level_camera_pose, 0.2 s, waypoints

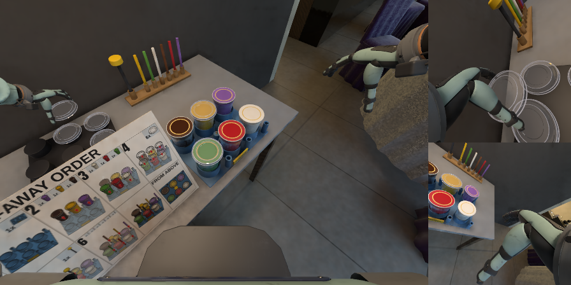R 288 257 311, 0 100 0, -25 0 97, 81, tips 9 -24 96, 19 102 98, 3 101 103. L -560 471 455, 0 100 1, -10 1 -100, 81, tips 16 17 101, 19 -92 101, 4 -102 98. Base. Head 0 52. Camera 584, 0 83 56, 100 0 0
R572564328500600500475500597081t500500500i500500500m500500500 L360618364500600501490501400081t500500500i500500500m500500500 B500500500 E500500

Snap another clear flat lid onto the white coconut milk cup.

L361618364500600501490500400081t500493503i500506503
